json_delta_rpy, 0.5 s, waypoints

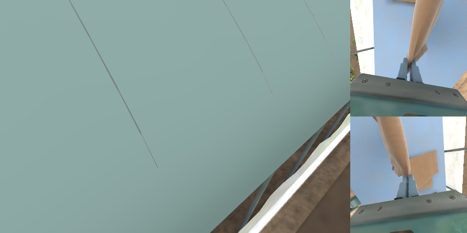R 504 115 310, 30 10 -95, 95 -2 30, 4. L 504 355 313, 31 1 -95, -95 -1 -31, 8. Base. Camera 1309 -625 1065, -58 48 -66, 63 78 2

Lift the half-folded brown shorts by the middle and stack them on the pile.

{"right": {"position": {"x": 136.4, "y": -142.1, "z": 1.4}, "rotation": {"roll": -0.9, "pitch": -25.1, "yaw": -2.0}, "grip": 0.00}, "left": {"position": {"x": 136.2, "y": -141.7, "z": 1.4}, "rotation": {"roll": 0.1, "pitch": -25.1, "yaw": 0.1}, "grip": 0.04}, "base": {"forward": 0.0, "left": -0.2, "turn_left": 0.0}}
